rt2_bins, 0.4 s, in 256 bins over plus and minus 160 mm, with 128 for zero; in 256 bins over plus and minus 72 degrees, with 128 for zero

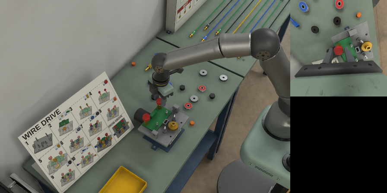R 505 249 147, 0 0 -100, -94 34 0, 37. Base. Camera 43 991 1249, 37 -51 -78, -82 -58 -1

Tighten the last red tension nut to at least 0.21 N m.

0 128 128 128 128 128 219 170 128 128 128
